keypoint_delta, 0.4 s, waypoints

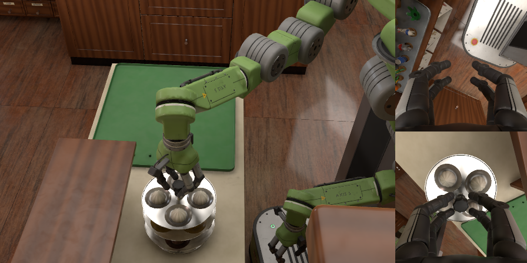R -41 877 699, 0 100 0, -82 0 57, 25, tips 19 -20 147, 18 21 147, -18 23 146, -18 -22 147. L 287 1294 767, 0 100 0, 90 0 44, 39, tips 18 27 147, 18 -27 147, -18 -27 147, -18 27 147. Base. Camera 1889, 0 71 71, 100 -1 0

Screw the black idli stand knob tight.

R500500500486500510514500490t500510500i500491500m500492500r500509500 L500500500504500502496500498t500500500i500499500m500499500r500500500 B500500500
